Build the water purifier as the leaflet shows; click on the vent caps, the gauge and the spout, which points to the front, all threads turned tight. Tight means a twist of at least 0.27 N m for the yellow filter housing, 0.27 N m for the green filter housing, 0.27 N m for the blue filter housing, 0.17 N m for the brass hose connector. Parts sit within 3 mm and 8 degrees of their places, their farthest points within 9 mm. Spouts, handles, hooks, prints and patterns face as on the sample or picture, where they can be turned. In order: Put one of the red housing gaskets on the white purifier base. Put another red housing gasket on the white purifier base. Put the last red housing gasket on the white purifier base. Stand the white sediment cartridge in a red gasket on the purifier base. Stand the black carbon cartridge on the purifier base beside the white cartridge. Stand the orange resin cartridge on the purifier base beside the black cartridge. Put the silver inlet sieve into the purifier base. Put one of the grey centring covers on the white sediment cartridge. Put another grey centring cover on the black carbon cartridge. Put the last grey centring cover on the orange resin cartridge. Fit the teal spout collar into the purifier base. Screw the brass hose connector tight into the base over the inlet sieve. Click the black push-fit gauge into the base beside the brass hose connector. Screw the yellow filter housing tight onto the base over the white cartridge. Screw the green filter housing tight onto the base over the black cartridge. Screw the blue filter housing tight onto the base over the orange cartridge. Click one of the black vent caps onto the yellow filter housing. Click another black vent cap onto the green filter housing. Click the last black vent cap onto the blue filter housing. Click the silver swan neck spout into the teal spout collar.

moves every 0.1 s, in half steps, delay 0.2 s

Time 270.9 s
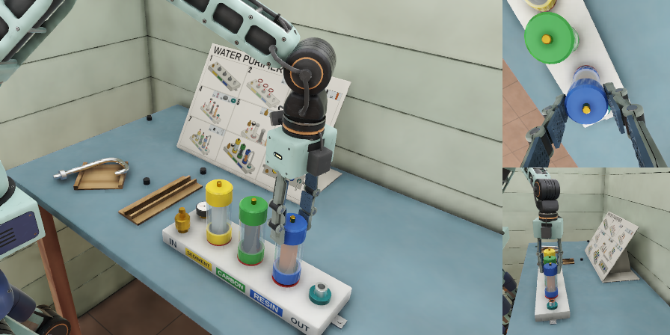C531 R523617401501600500589499546051e443516422

R500502500500608500500e505512533
R500502500500610500500
R500502500500608500500
R500502500500608500500
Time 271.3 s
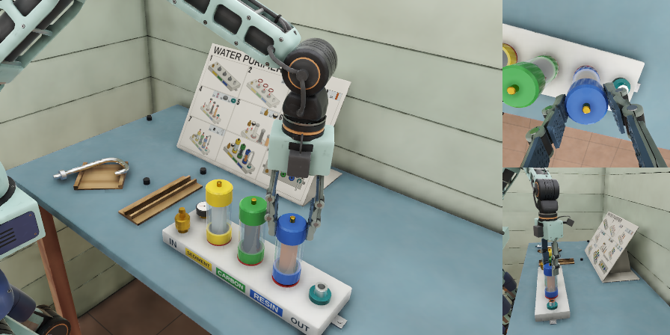C531 R523617401501600500594499466051e444518428

R500502500500606500500e505518533
R500502500500608500500
R500502500500610500500
R500502500500608500500
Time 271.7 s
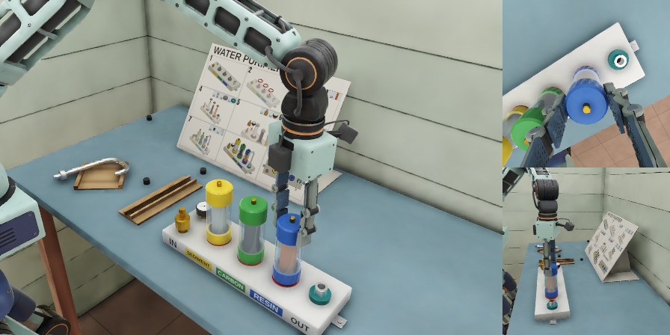C531 R523617401502600500540499408051e445521434

R500502500500606500500e509524529
R500502500500608500500
R500502500500610500500
R500502500502608500500
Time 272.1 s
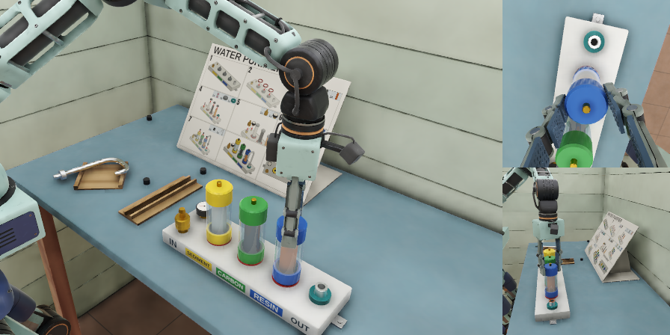C531 R523617401502600499470500405051e446524439

R500502500502608500500e508526523
R500502500500608500500
R500502500500608500500
R500502500500608500500e506526523
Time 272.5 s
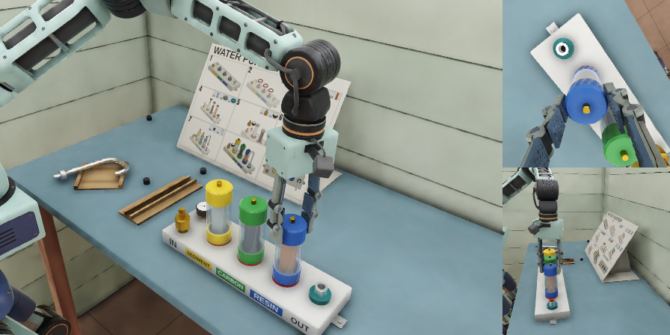C531 R523617401501600499410501457051e447529444

R500502502500582500500
R500502502500542500500
hold
hold
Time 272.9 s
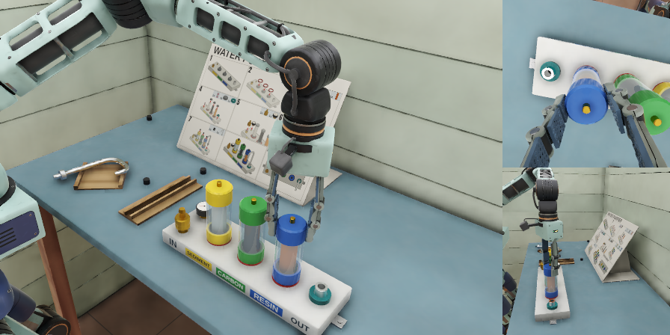C531 R523617401501600500403501523051e449534448

R500502500500498500513
hold
R500500500
hold
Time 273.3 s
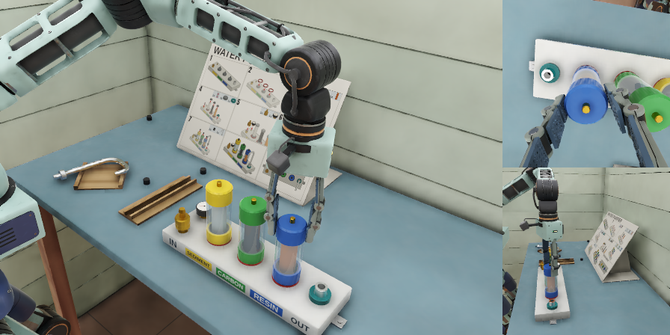C531 R523618402501600500403501524057e449535448

R500500500500492500500
R500500500500456500500
R500500500500414500500
R500498500500396500500e494478483
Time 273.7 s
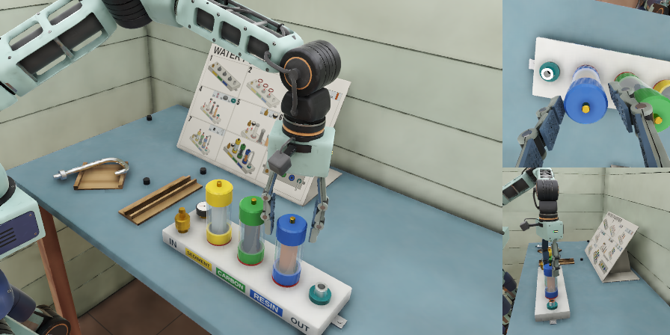C531 R523618402501600500400501510064e448534447

R502500500500392500500
R502500500500390500500
R500500498500392500500e492478479
R500498500500392500500
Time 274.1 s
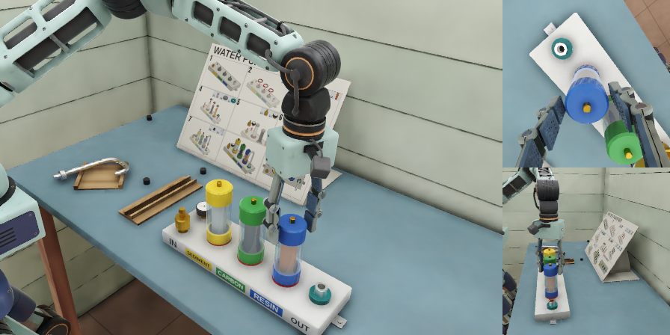C531 R523618402501600500417500444064e447530444

R500500502500392500500
R500500500500392500500
R500500500500392500500e494482477
R500500500500392500500
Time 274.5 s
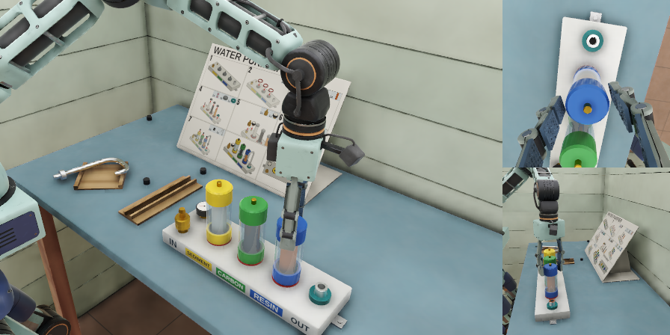C531 R523618402501600500485500401064e446525439

R500500500500392500500
R500500500500392500500e495484473
R500500500500392500500
R500500502500392500500
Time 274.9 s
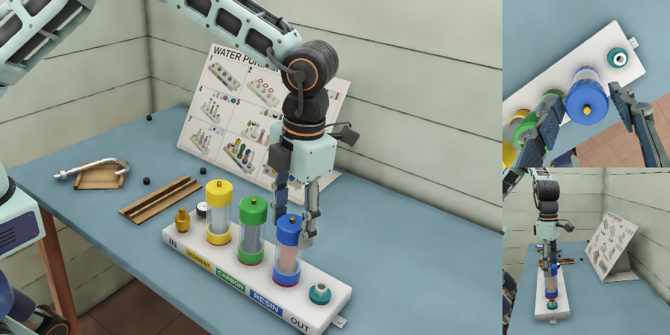C531 R523618402501600500570499428064e444520432

R500498500500392500500e497488476
R500498500500394500500
R500500500500392500500
R500500500500392500500
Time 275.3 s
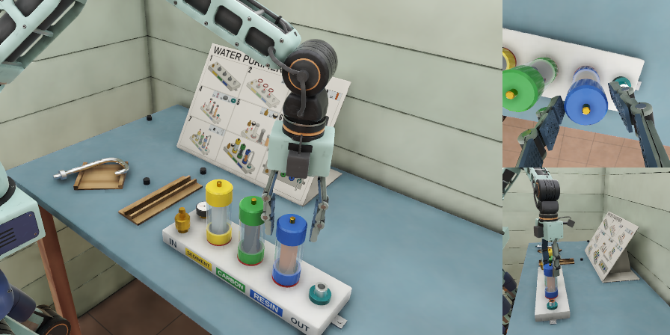C531 R523617402501600500600499491064e444518427

R500500500500392500500
R500500500500392500500e498494478
R500500500500400500500
R500500502500440500500
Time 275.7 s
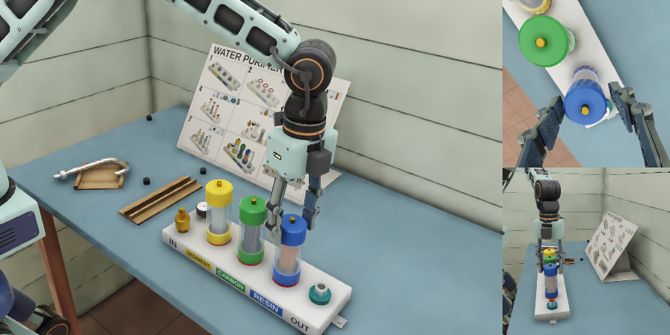C531 R523618402501600500566500575064e443515420

R500500498500478500500
R500500500
hold
hold
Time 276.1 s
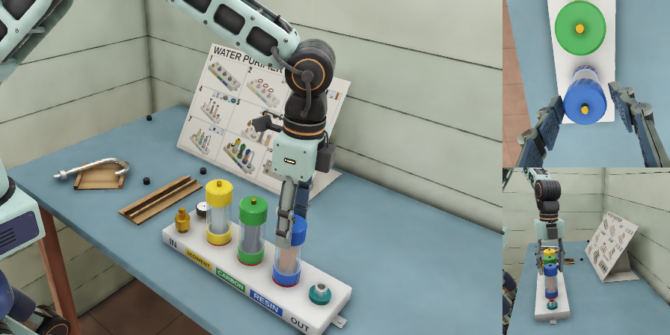C531 R523618402501600500544500590064e443515418

hold
R500500500500500500476
hold
hold
hold
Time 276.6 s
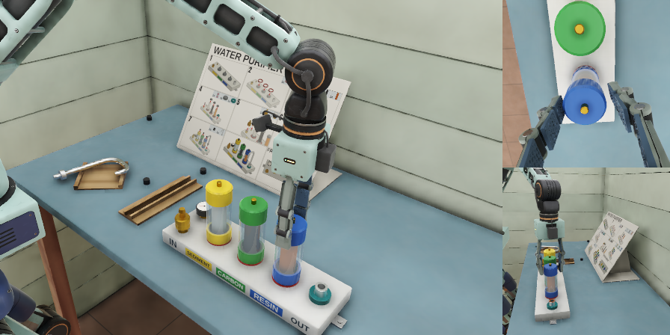C531 R523618402501600500544500590058e443515418

hold
hold
R500500502502524500500
R500500502502568500500
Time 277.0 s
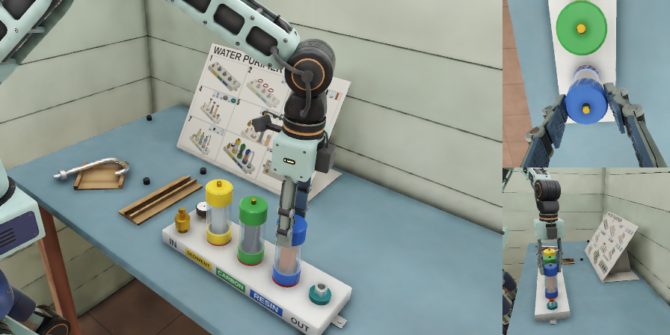C531 R523617401501600499544500590051e443515418

R500500502502600500500
R500500502500606500500e503508530
R500500502500608498500
R500500502500608498500
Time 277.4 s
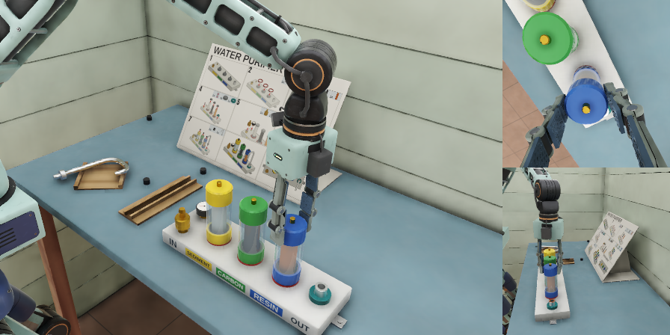C531 R523618401500600500584500554051e443515420

R500500502500610498500
R500500502500606498500e503512530
R500500500500608498500
R500500500500608498500
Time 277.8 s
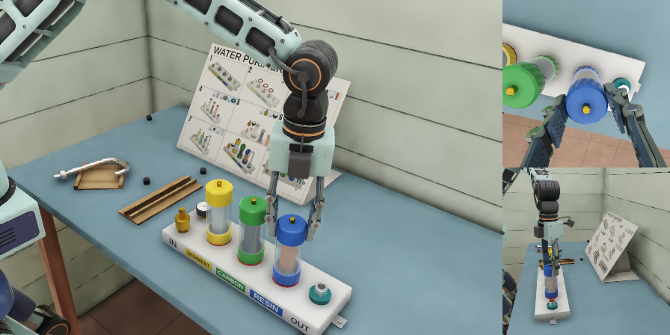C531 R523618401501600500597499476051e444517426

R500500500500608500500
R500500502500610500500e504518535
R500500502500608500500
R500500500500606500500
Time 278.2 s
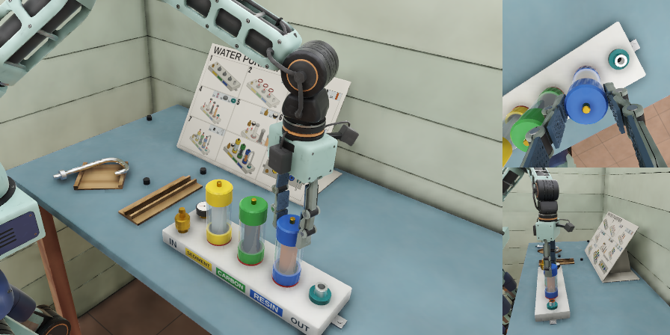C531 R523618401501600500539500408051e445521434

R500500500500608500500
R500500500500608500500e507524529
R500500500500610500500
R500500500500608500500
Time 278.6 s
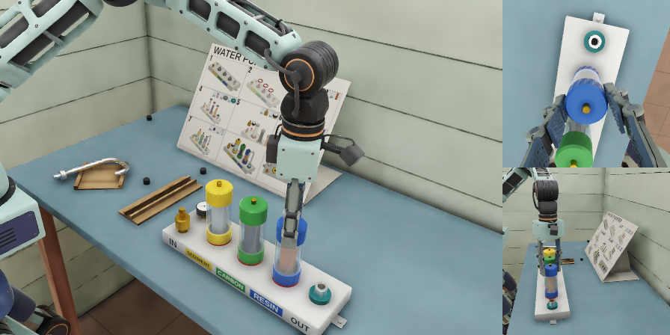C531 R523618401502600500460501408051e446526440

R500500500500612500500
R500500500500612500500e507528525
R500500500500614500500
R500502498500610502500
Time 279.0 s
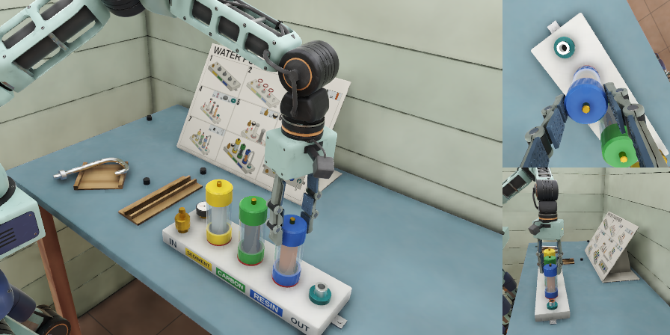C531 R523618401502600500410501455052e447529444

R500502500500586500500
R500502498500546500500
R500502500500516500500
hold
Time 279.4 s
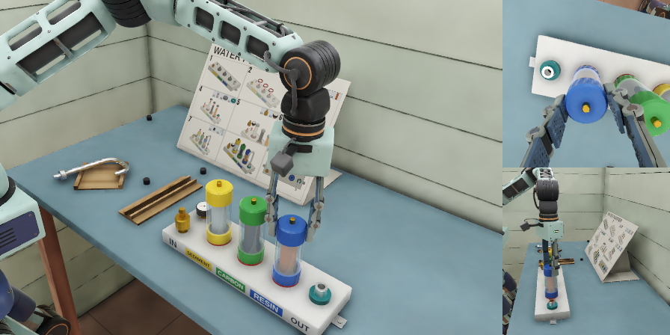C531 R523618402501600499402501521051e448534448

hold
R498502498500508500514
hold
hold
hold
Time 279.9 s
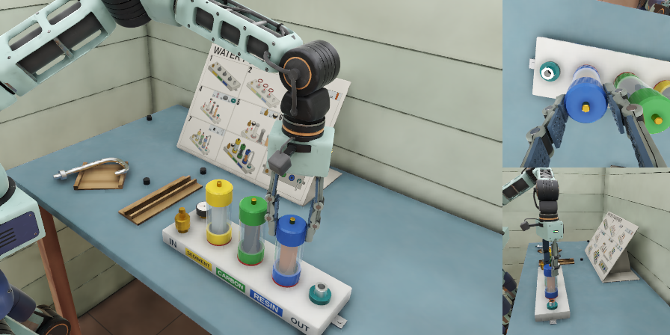C531 R523618402501600499403501523055e448534448

R500490500e502504502
R500472500
R498456502500490500500
R495442506500474500500
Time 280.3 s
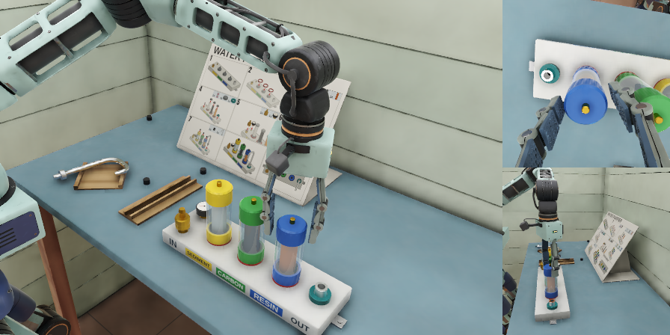C531 R522616401501600499403501524065e448534448

R491444509500458500500
R484458514500444500500
R478472516500436502500e474470503
R476480516500436502500
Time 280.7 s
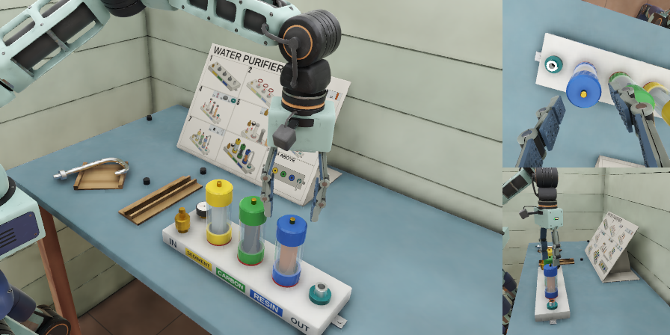C531 R521605403501600499400501501065e443526447

R476488518500436500500
R476494520500432500500
R476498520500430500500
R478502520500434500500
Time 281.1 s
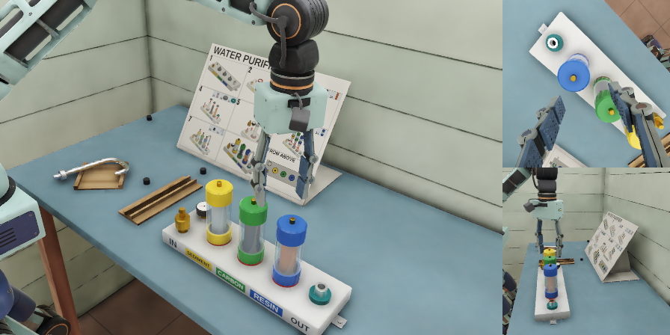C531 R516601407502600500412501453065e437519447

R476508518500434502500e476480500
R476512518500434502500
R478520518500434500500
R480526516500434500500
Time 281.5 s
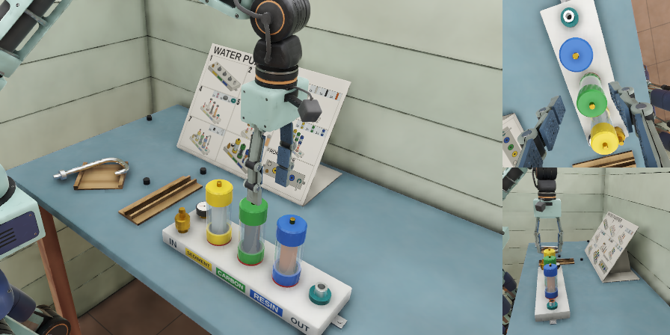C531 R511602411501600500446500416064e431514446

R482538514500440500500
R489552511500452500500
R493556505500470500500
R498546502500488500500e513514509
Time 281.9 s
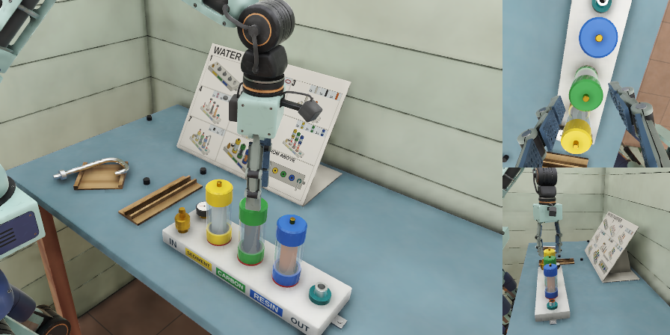C531 R507610414502600500489500401064e429511444

R500528500
hold
hold
hold
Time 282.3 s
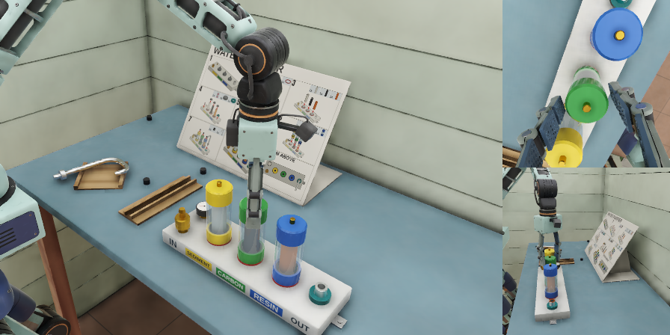C531 R506618415501600500499500400065e431513446

R500500500
R500500500500500500476
hold
hold
hold
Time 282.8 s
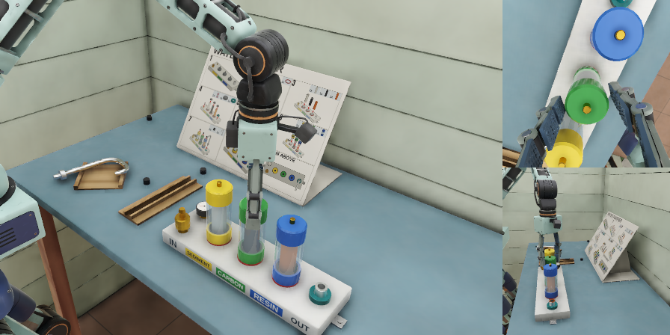C531 R506618415501600500499500400064e431513446

hold
hold
R500500500500508500500
R500500500500544500500
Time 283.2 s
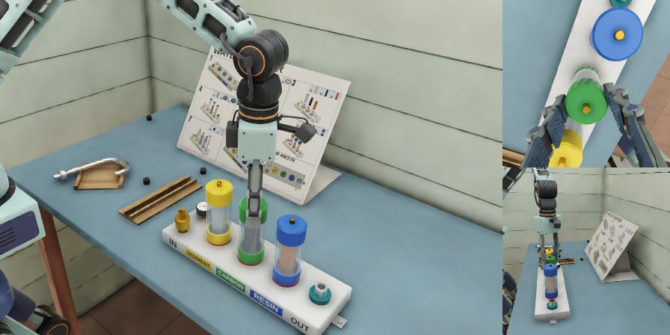C531 R506618414501600500499500400051e431513445

R500500500500586500500
R500500500500604500500
R500500500500606500500e504530539
R500500500500610500500
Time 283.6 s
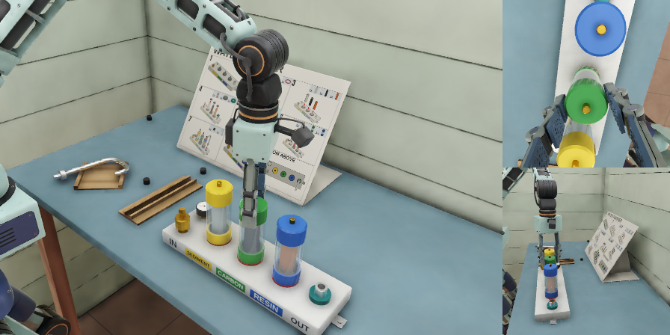C531 R506618414501600500468500405051e431515448

R500500498498608500500
R500500500500608500500
R500500498500602500500e509532531
R500500498500564500500
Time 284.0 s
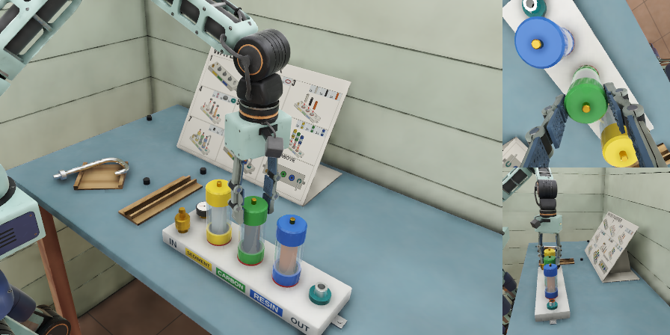C531 R506618415501600499407501464052e433523457

hold
hold
hold
R500502500500506500513
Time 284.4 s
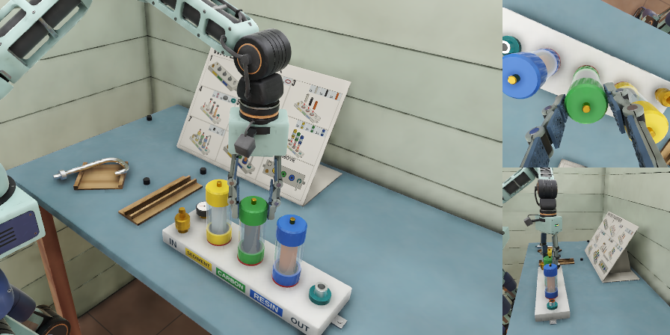C531 R506618415501600499400501499051e433525459

hold
hold
R500500500
R500488500
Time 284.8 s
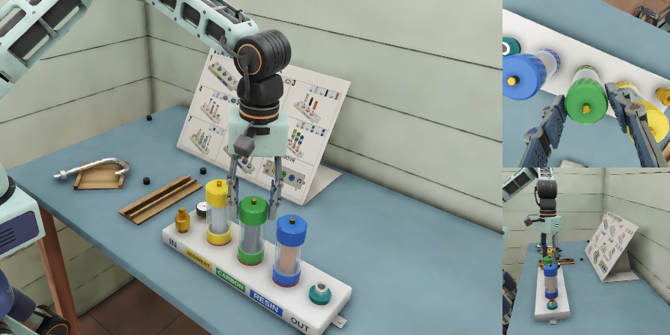C531 R506618414501600499400501501060e433525459

R500470500
R497448506500496500500
R494432516500488500500
R486428537500476500500e458468502
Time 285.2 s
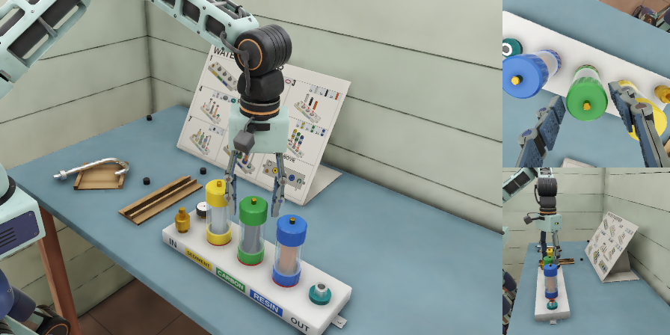C531 R506613414501600499400501501064e431523459

R475436566500462500500e442468512
R467452589500446500471
R462466599500434502500
R462478599500428502500
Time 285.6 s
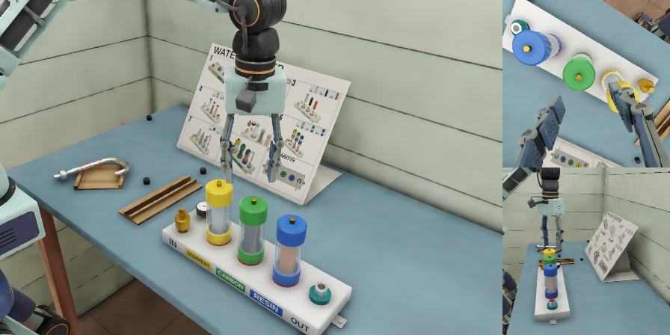C531 R502599425502600500402501479064e419515460

R464486597500424500500
R466492591500424500500e454480499
R469498589500424502500e464486498
R469504585500424502500e470488495
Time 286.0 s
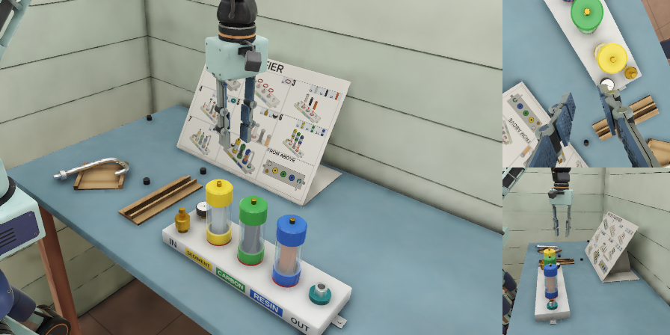C531 R494594447502600499429501430035e406509460

R469508583502422502500e475488493
R469512581502422500500e480490496
R472518578502424500500
R470526577500422500500
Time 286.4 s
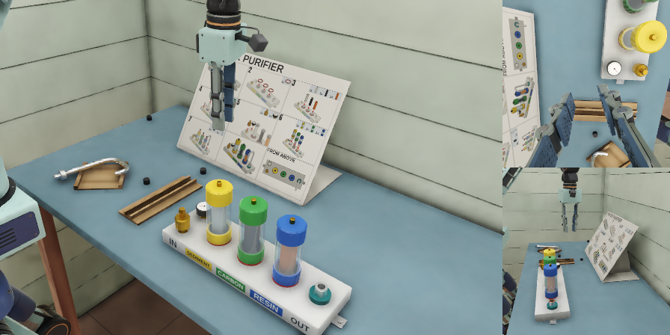C531 R487595465501600500480500402035e400506460

R470534575500422500500
R472542574500424502500
R475552570502424500500e504514519
R475566568502422500500
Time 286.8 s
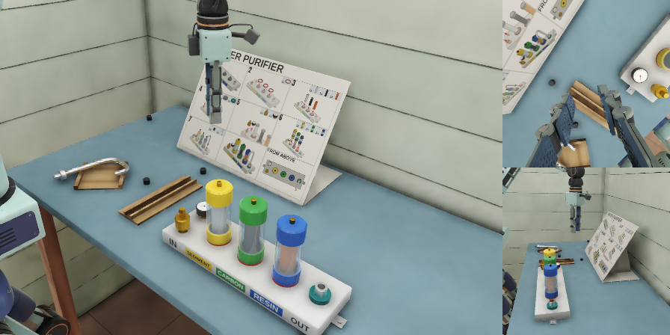C531 R481602482501600500537499407035e399507461

R476576562500424500500
R481588552500426500500
R486600543502430500500
R489602527502442500500
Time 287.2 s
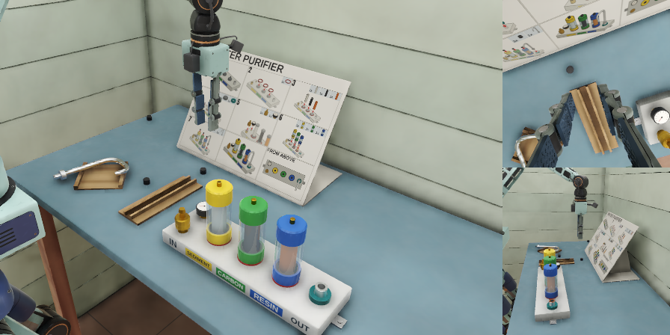C531 R476614495501600500578499438035e401510465

R492598515502456500500e527536527
R497580508502470500500
R500558502502484500500
R500532500500494498500
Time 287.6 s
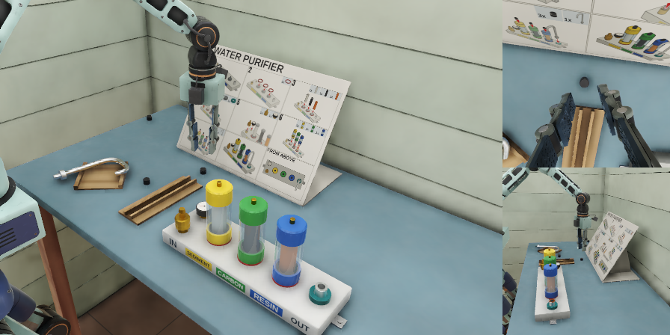C531 R474636502501600500598499478035e407518471

R500512500500498498500
hold
hold
hold
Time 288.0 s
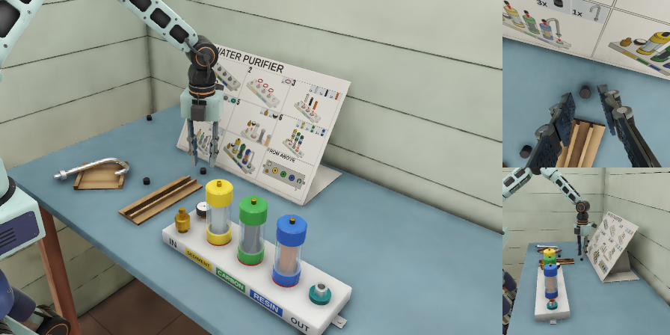C531 R474645503501600500599499486035e410522473

hold
hold
R500498498
hold
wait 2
